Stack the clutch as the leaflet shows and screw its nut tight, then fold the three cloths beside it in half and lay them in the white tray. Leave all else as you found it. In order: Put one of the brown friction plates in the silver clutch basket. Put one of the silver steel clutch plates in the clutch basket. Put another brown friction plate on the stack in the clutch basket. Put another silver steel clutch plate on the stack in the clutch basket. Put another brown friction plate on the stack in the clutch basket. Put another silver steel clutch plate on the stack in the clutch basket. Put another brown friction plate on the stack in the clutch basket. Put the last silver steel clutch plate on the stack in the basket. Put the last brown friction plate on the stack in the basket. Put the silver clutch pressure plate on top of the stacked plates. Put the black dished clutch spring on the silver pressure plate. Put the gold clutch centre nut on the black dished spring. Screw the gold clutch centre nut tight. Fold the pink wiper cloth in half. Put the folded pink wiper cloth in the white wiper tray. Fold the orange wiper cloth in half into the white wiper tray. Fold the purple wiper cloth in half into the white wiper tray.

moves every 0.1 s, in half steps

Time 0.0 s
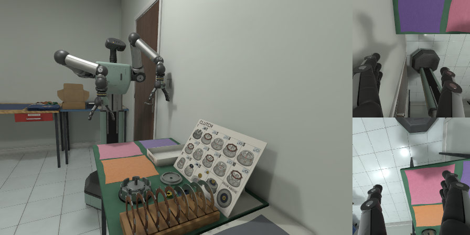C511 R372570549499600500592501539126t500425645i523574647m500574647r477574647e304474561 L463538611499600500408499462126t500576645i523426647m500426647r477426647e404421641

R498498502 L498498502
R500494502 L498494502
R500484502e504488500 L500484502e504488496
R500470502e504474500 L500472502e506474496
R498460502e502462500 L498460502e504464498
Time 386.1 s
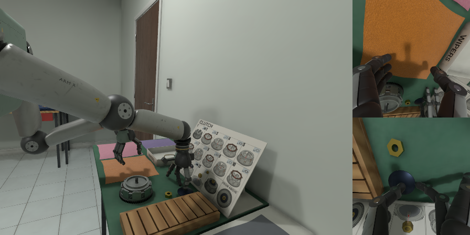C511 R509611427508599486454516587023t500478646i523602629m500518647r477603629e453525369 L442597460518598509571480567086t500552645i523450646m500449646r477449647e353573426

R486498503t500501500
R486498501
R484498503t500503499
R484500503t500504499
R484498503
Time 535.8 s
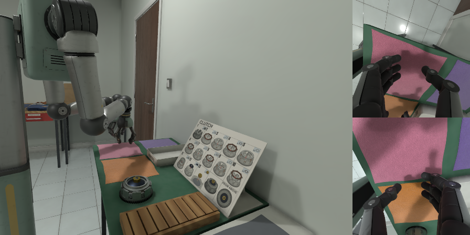C511 R423594506500600500592499539043t500469645i523530646m500530647r477530646e418546416 L399596547500600500574500567045t500532645i523470647m500470646r477469647e344548478

R480538495500488500500 L494526494e492500500
R480536497500488502500 L496524494e492500502
R484528499500492502500 L496518496e496500502
R492518498500496500500 L496510496e500500502
R496508498 L498504498
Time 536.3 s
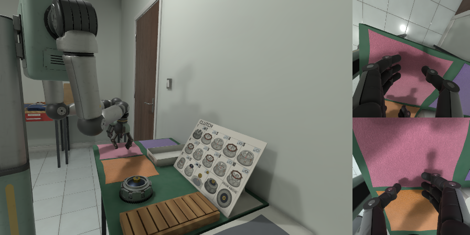C511 R419602506500600500589500546044t500468645i523530646m500530647r477530646e416546415 L398602546500600500574500567045t500532645i523470647m500470646r477469647e343548478

hold
L500498498
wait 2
R502510496 L500510498
R502522498 L502522498
R500528498 L500526498
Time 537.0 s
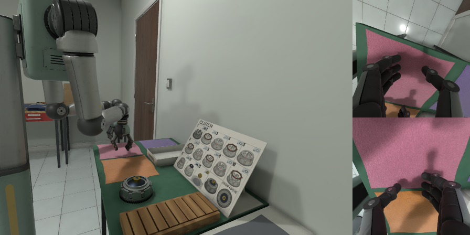C511 R419604505500600500589500546044t500468645i523530646m500530647r477530646e416546415 L398604546500600500574500567045t500532645i523470647m500470646r477469647e342548479

R500524500 L500524498
R500520498 L500520498e499500512
R500514498 L500516498e503500512
R500510498 L500508498e502500510
R500504498 L500504498
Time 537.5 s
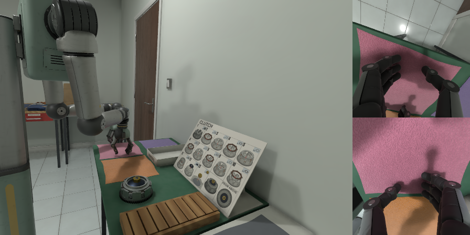C511 R419610506500600500589500546044t500468645i523530646m500530647r477530646e415546416 L398610546500600500574500567045t500532645i523470647m500470646r477469647e340548482

hold
R500500496
hold
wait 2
R500502498 L500500498
R500504498 L500502496
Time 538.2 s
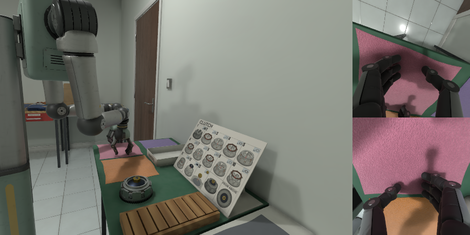C511 R419610505500600500589500546044t500468645i523530646m500530647r477530646e415546416 L398610546500600500574500567045t500532645i523470647m500470646r477469647e340548482

R498504498 L500504496
R498504498 L500504498
R500504498 L498504498
R500504498 L498504498
R500506498 L500504498
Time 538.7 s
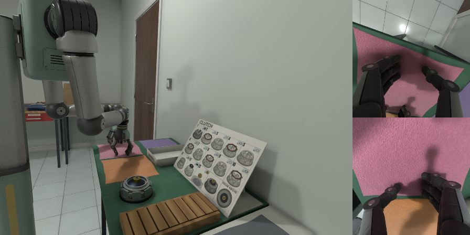C511 R419612506500600500589500546043t500468645i523530646m500529647r477530646e415546416 L398612546500600500574500567045t500532645i523470647m500470646r477469647e339548483

Rm500501500 L500504500
Rm500502500 L500506500
hold
hold
L500504498500500500500
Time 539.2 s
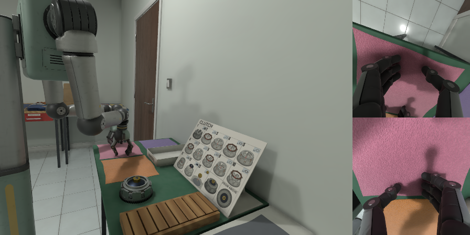C511 R419612506500600500589500546044t500468645i523530646m500530646r477530646e415546416 L398612546500600500574500567045t500532645i523469646m500469646r477469647e340548483

R500506498502500500500r500501501 Lr500501500
R500506498502498498500 L500502500498500502500
R500506498502498498500t500499501i500501501m500503501 Li500500501
R500504498500500498500m500501500r500501501 L500504498
Rt500499501
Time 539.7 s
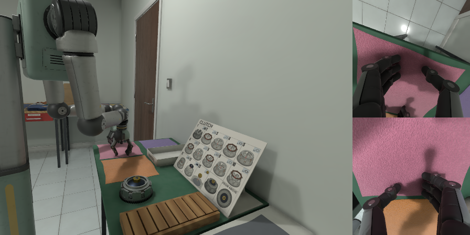C511 R419612506502600501589498546046t500468645i523531647m500531647r477530647e416546415 L398612546498600499574502568045t500532645i523469647m500469646r477469647e341548484

Ri500499500m500499500 L498504498498500500500
hold
L498504498500500500500
Rt500498501 Li500501500
hold
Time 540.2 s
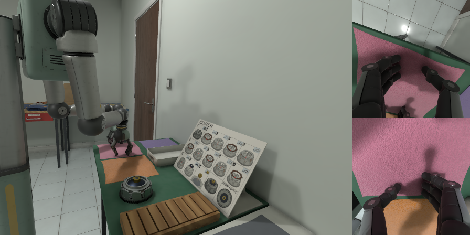C511 R419612506502600501589498546045t500468645i523531647m500531647r477530647e416546415 L398612546498600499574502568045t500532645i523469647m500469646r477470647e341548484

Rr500502500
Lt500500501
Rt500503500i500496500m500496500r500496500 Lt500497500i500504500m500503500r500503500
R500506498500500500500t500505500i500494500m500495500r500495500 Lt500495500i500505500m500505500r500505500
Rm500495500
R500504496t500502500i500494500m500495500r500494500 Lt500495500m500505500r500505500
Rt500501500i500494500m500495500r500499500 Lt500495500i500506500m500504500r500505500
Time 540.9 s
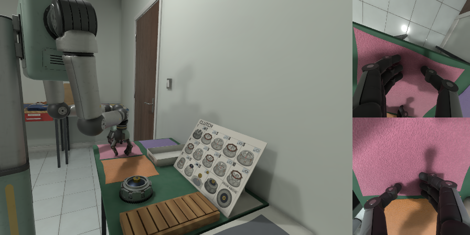C511 R419611506501600501589499546038t500469645i523524647m500525647r477528647e416546415 L398612546498600499574502568037t500530645i523469647m500475646r477475647e341548484

Ri500494500m500495500 Lt500495500i500501500m500504500r500505500
R500506498i500494500m500495500 Lt500494500m500504500r500505500
Ri500494500m500495500 Lm500504500r500505500
Ri500494500m500495500 Lt500494499m500504500r500505500
Ri500493500m500495500 Lt500494499m500504500r500505500
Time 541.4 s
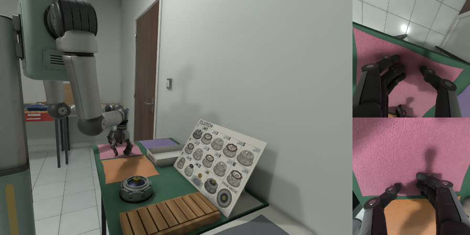C511 R419611506501600501589498546032t500468645i523519648m500518647r477528647e416546415 L398612547498600499574502568029t500527645i523468647m500480646r477482647e341548484

Ri500498499m500495500 Lt500494499i500501499m500504500r500505500
R500504496m500495500 L498504496t500494500m500504500r500505500
Rm500495500 Lm500504500r500505500
Rm500495500 Lt500495500m500504500r500505500
R500506496500500500500m500495500 L496506494t500494499m500504500r500505500
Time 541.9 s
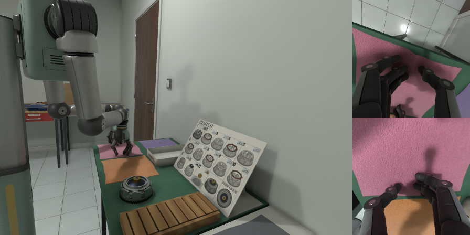C511 R419612506501600501589499546024t500469645i523517646m500511647r477529647e416546415 L398612547499600499574502568020t500524646i523469646m500486646r477489647e341548484

Rm500495500 Lt500493499m500504500r500505500
Rm500494500 Lm500504500r500505500
R500504498m500494500 Lm500505500r500505500
Rm500498499 Lt500494499m500505500r500506499
Rt500505499i500498500m500497499r500497500 L498504496t500494499m500505500r500503499
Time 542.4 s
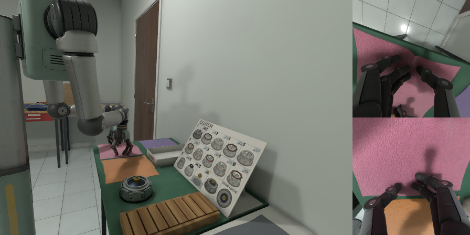C511 R419611506501600501589498546021t500469645i523517646m500508647r477528647e416546415 L398612546499600499574502567010t500520645i523469646m500491647r477494647e341548484

R498506496t500508498i500496499m500496498r500495499 Lt500494500m500505500r500501500
Rt500509498m500495498 Lm500506500
Ri500497499r500494499 Lt500495500m500501500r500499500
Rt500506499i500497499m500497499r500493499 Lt500494500
R498506496 Lt500494500
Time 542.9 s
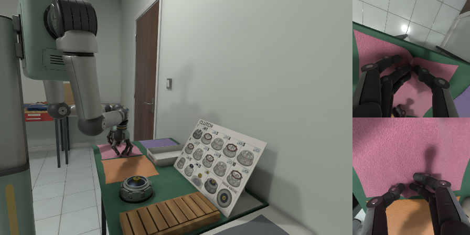C511 R419612506502600501589498546007t500478643i523513645m500502645r477528646e416546415 L398612546498600498574503568004t500514645i523469646m500492647r477494647e341548484

Ri500497500m500498500r500493499 Lt500494500
Rt500503499m500498500r500493499 Lt500494499
Lt500493499
Rm500498500r500492500 Lt500493499
Ri500499500
Rt500502500 Lt500493499
Ri500499500m500498499r500492499 Lt500493499
Rt500502500i500499500 Lt500495497i500501500m500504498r500502499
Rt500502500i500498500r500492499 Lt500492496i500503500m500506498r500504499
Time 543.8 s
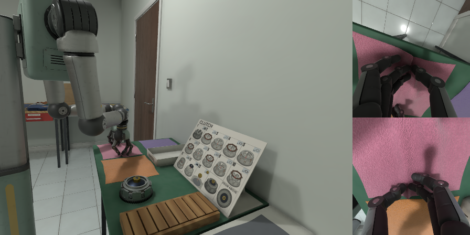C511 R420612506502600501589498546002t500480643i523509645m500500645r477527647e417546415 L399612547499600499574502568000t500508646i523469646m500491648r477494646e341548484

Rt500508498i500496499m500495498r500489498 Lt500486493i500506499m500510496r500507497
Rt500514494i500493497m500492496r500485496 L494504494t500480489i500510498m500513495r500509496
R496504494t500516494i500492497m500490496r500484496 Lt500477487i500510498m500514494r500510496
Rm500489495r500489497 L496502496
R498504496t500511496i500495499m500488495r500494499 Lm500515494
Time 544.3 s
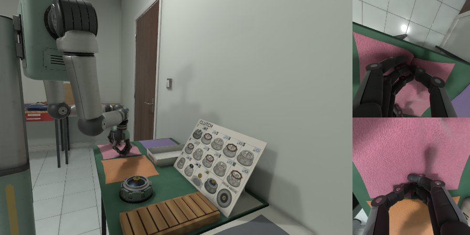C511 R419612506502600501589498546000t500490640i523501643m500501646r477511643e416546415 L398612547498600499574502568000t500506645i523480644m500490647r477501644e341548484

R498504496t500509497r500496500 L496500496
R498502496i500497499
Rt500509497i500497500r500497500 Lm500517493
Lt500487493i500501500
Rt500509496i500498500r500498500 L498500496m500517493
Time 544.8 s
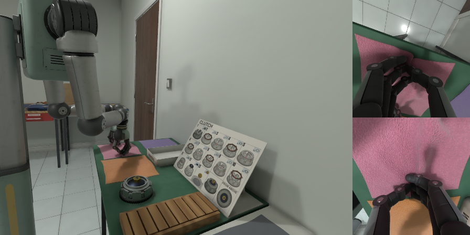C511 R419611506501600501589498546000t500492640i523497642m500502647r477507643e416546415 L398612547498600498574502568000t500498641i523482644m500488648r477506642e341548484

R500502496t500510496i500498500r500498500 L498500496
Lt500487493m500519493r500501500
Ri500498500 Li500501500
Ri500498499r500499499
Rt500510495 Li500501500m500520492r500501500
Li500501500
Rr500499500 Lt500487493
Lt500487492m500521492r500501499
Li500501500
Lt500487492
hold
R502502498 L498500496
R502498498 L498496496
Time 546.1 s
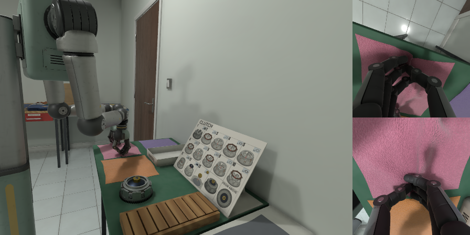C511 R419611506501600501589499546000t500493641i523494642m500503648r477504642e416546415 L398611547498600498574502568000t500496641i523484644m500488650r477508641e341548483

R502492496 L498492496
R502488496 L500488498t500487492m500522491r500501500
R500486498 L500484498
R498482498t500509496 L500480498
R500480498 L500480498t500487492
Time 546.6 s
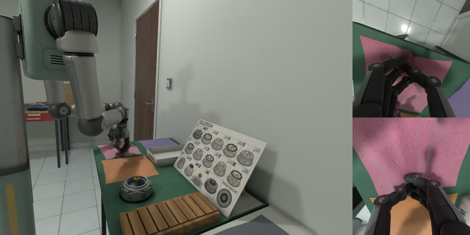C511 R419608505501600501589499546000t500494640i523494642m500503648r477504642e416546415 L398608546498600498574503568000t500496641i523484644m500487650r477509641e343548482

R500488498
Ri500499500 Lt500491493i500501500m500520491r500497501
L500498498
Lt500492494i500499500
Lt500498497i500496501m500515494r500496502
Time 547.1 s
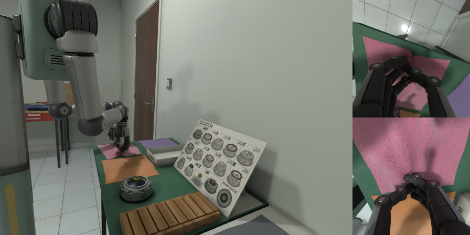C511 R419607506501600501589499546000t500494640i523494642m500504648r477504642e416546415 L398607547498600498574503568000t500497641i523484644m500488650r477506642e344548481

Rr500499500 Lt500504500i500493502m500511496r500493503
Lt500507502i500492502m500508497r500492504
Rt500509496
R500500498t500508496i500501500m500487493r500501500 Lt500505501m500505498r500495502
R500506498t500499500i500510503m500497496r500507502 Lt500510501m500498498r500491501
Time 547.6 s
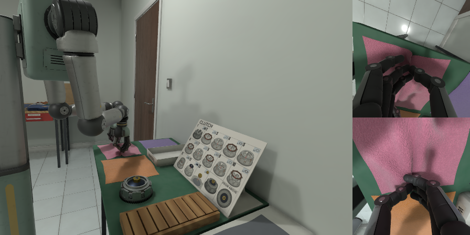C511 R419607506501600501589499546000t500495640i523493642m500504648r477503642e416546415 L398607546498600498574503568000t500503642i523476646m500490649r477498646e344548481

R500508498t500487504i500523505m500510499r500515504 Lt500519502i500500501m500491499r500486501
R500508496t500481505i500527505m500516500r500518504 Lt500521502i500501501m500485499r500486500
R500506496m500513499 Lr500485500
R500504498i500512501m500512500 Li500501500
R500498498m500507499 Lt500504500
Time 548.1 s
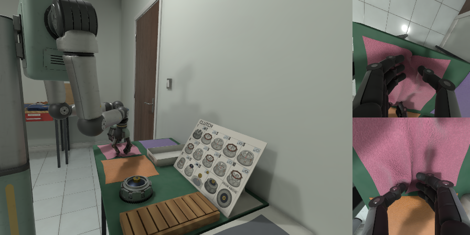C511 R419609505501600501589499546023t500478645i523521647m500519647r477521647e416546415 L398607546498600498574503568029t500524645i523477647m500477647r477480646e344548481

R500492498 Lt500501500
R500488498
R500484498 Lm500501499
R500484498 Lt500499500
hold
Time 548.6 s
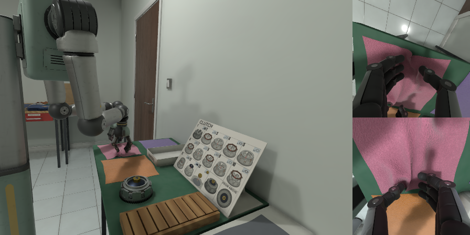C511 R419606505501600501589499546029t500476645i523523647m500523647r477522647e416546415 L398607546498600498574503568031t500526645i523477647m500477647r477477647e344548481

hold
hold
Rt500498500i500503500m500501500r500503501
Rt500488503i500514502m500511503r500517503
Rt500471505i500542502m500529505r500543502
Rt500457502i500565490m500541502r500568488
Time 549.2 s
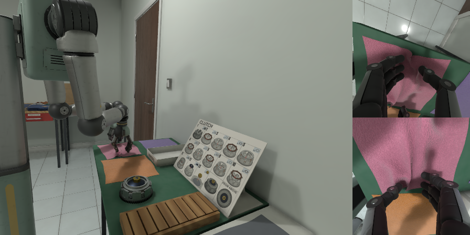C511 R419606505501600501589499546049t500467648i523537650m500534650r477538650e416546415 L398607546498600498574503568030t500525645i523477647m500477646r477477647e344548481

Rt500459498i500558485m500540497r500557485
Rt500473496i500537484r500534485
Rt500484495i500518489m500513496r500514491
Rt500491496i500509494r500510492
Rt500495498i500506495r500509493
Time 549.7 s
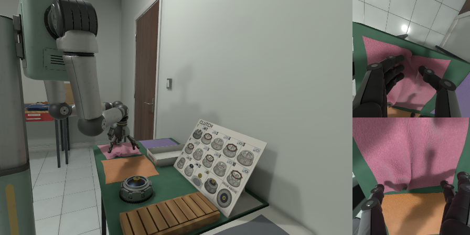C511 R419606505501600501589499546126t500427646i523597633m500573647r477597634e416546415 L398607546498600498574503568030t500525645i523477647m500477646r477477647e344548481

Ri500505496 Lt500501501i500498500m500499501r500497501
Ri500504497 Lt500511504i500483503m500489503r500483503
Lt500529505i500454501m500471504r500457502
Lt500543501i500432488m500461501r500432488
Lt500541497i500439480m500462497r500443485
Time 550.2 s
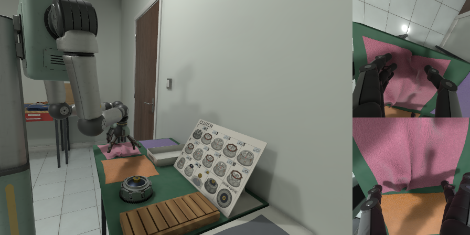C511 R419606505501600501589499546126t500424645i523603629m500574647r477603629e416546415 L398607546498600498574503568075t500546650i523437650m500453651r477439650e344548481

Lt500529495i500462481m500473495r500466485
Lt500515496m500485497r500487491
Lt500508498i500493495r500489491
Li500496497r500492494
Lr500493495
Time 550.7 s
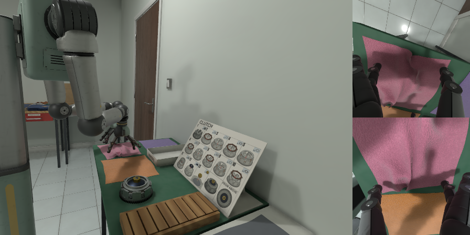C511 R419606505501600501589499546126t500424645i523603629m500574647r477603629e416546415 L398607546498600498574503568126t500575645i523398630m500426647r477400631e344548481

R500500496502500498500 L502500498498500502500
R500504494504500496500 L504502498
R502506492504500494500 L504504496496500504500
R504508490504500494500 L504504496496500506500
R502506492504500494500 L506504496496500504500
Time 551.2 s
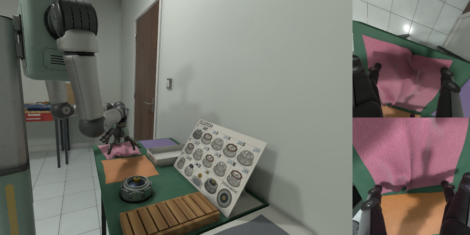C511 R420607504505600503588494546126t500424645i523603629m500574647r477603629e419547412 L399608546495600495574507567126t500576645i523397629m500426647r477397629e346548483

R502506492504500494500 L506504498496500504500
R500504494502500494500 L504502498
R500502496502500496500 L502500498498500502500
hold
hold
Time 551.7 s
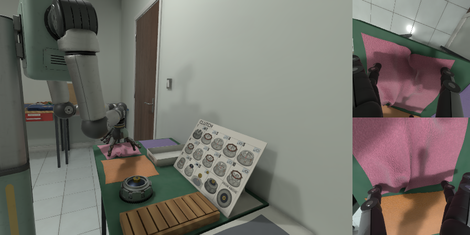C511 R420609504510599505588489546126t500424645i523603629m500574647r477603629e422547411 L400609546492599493573511567126t500576645i523397629m500426647r477397629e348548485

hold
R500500498 L498500498
R500502498 L498502498
R500502498
R500502498 L500500498
R500502498 L500502498
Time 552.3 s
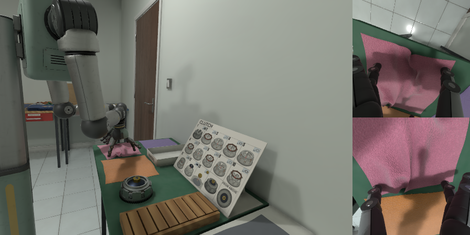C511 R420609504509599505588489546126t500424645i523603629m500574647r477603629e421547411 L400610546492599493573510567126t500576645i523397629m500426647r477397629e347548485

R500502496
R496502496 L502500498
R494502496 L504500498
R490504496 L506502500
R488504495 L508502502
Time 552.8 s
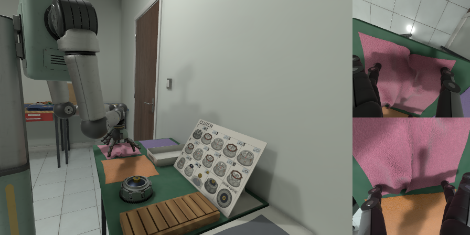C511 R419610503509599505588490546126t500426646i523603629m500574647r477603629e421547411 L400610546492599493573510567126t500576645i523397629m500426647r477397629e347548486

R486504495t500498499 L510502502
R484504495 L510502500500500500500t500500499
R486502497 L510502500
R488502495t500497499 L510502502
R488502495t500497499 L512500499
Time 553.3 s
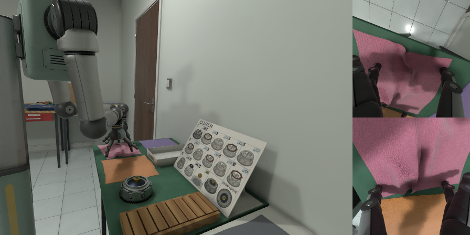C511 R416610503509599505588490546126t500426645i523603629m500574647r477603629e421547410 L403611547493600493573510568126t500574645i523397629m500426647r477397629e348547488

R488504495 L512500499t500503499
R486504495t500496498 L510502500
R486502495 L510502500t500503499
R486502495 L510500500
R490502494 L508500500
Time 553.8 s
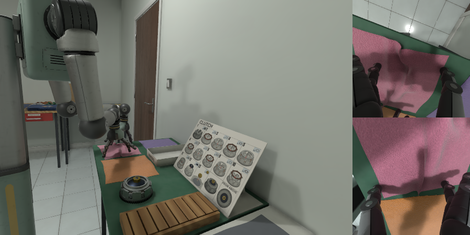C511 R413610502509599505588490546126t500424645i523603629m500574647r477603629e420547410 L406611547493600494573510568126t500575645i523397629m500426647r477397629e349547489

R494504496 L506502500t500503499
R494502496
L500498498
L500498498
R498502496
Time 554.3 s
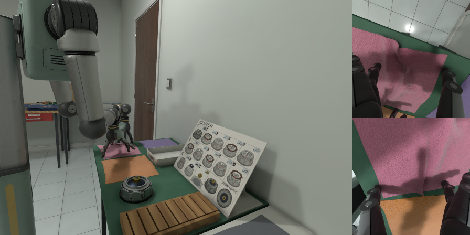C511 R412610502509600505588490546126t500424645i523603629m500574647r477603629e420547410 L407611548493599493573510567126t500577644i523397629m500426647r477397629e350547490

Lt500499500
hold
Rt500500499m500499500 Lt500498501m500501500
R498498496t500505500m500495500 L500494498t500494501m500505500
R498494496t500509500m500492500 L500490498t500491501m500508500
R500488498t500511501m500490500 L500484498t500488500m500510499
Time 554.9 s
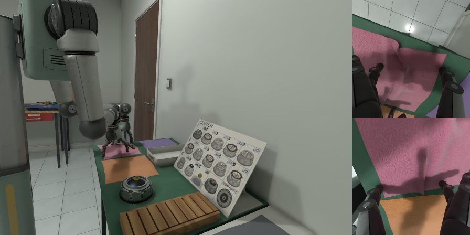C511 R411610501509599505588490546120t500430645i523603629m500567647r477603629e420547410 L407610548492599493573510567120t500570645i523397629m500433647r477397629e350547490

R502482500t500512500m500490500 L498480498t500489500m500510500
R504482500500500500500t500510500m500489500 L494482496t500491500m500510500
R506484502500500502500t500508500m500489500 L490486494502500498500t500493500m500511500
R510488504498500504500t500506500m500489500 L484488495t500494500m500511500
R512492503498500504500t500506500m500489500 L482490495504500498500t500494500m500511500
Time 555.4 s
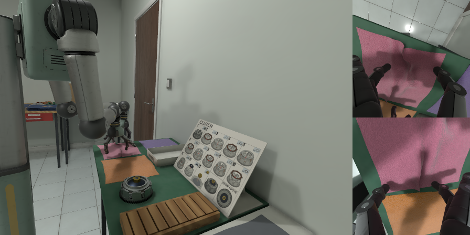C511 R413606502507600504588492546091t500442645i523603629m500551647r477603629e420547410 L404606547494600494573509567092t500558646i523397629m500448647r477397629e351547486

R514494505498500504500t500506500m500489500 L482494495504500498500t500493500m500511500
R516496505498500504500t500507500m500488500 L480496495502500498500t500492499m500511500
R516496505498500504500t500508500m500488500 L482496495502500496500t500492499m500511500
R516496505498500504500t500509500m500488500 L480496493504500496500t500491500m500512500
R516496505498500504500t500509500m500488500 L480496493504500498500t500491500m500512500
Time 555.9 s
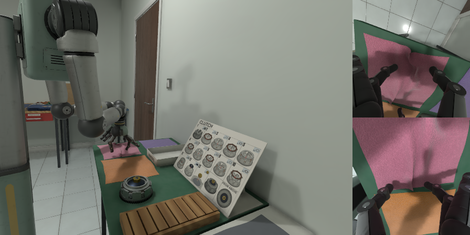C511 R418605504503600502589496546065t500452645i523603629m500534647r477603629e417547413 L399605546497600497574504568066t500548645i523397629m500465647r477397629e347548481

R514496505498500504500t500509500m500488500 L480496495504500498500t500491500m500512500
R512500505498500502500t500509500m500495500 L484500495502500498500t500491500m500511500
R510506504t500509500m500495500 L490504494502500498500t500491500m500506500
R504506502500500500500t500510500m500496500 L494506496t500490500m500504500
R502506498t500511500 L498506498t500489500
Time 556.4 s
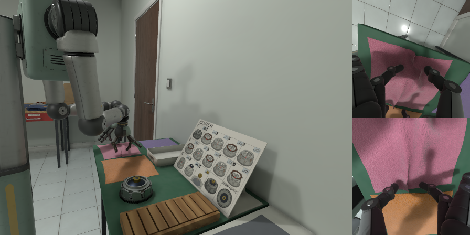C511 R420606506501600501589498546043t500464645i523603629m500524647r477603629e417546415 L396606545498600499574502568042t500536645i523397629m500476647r477397629e343548479

Rt500512500 L500504498t500488500
Rt500503499m500496499 Lt500498499m500504499
Rt500502500m500500499 Lt500499500m500501500
Rt500503500m500501500 Lt500497500
Rt500502500m500499500 Lt500499500m500500499
Rt500505499i500499501m500494499r500498501 Lt500495499i500502501m500505498r500501501
Rt500503499i500500499m500501500r500499500 Lt500498500i500501500m500499500r500501500
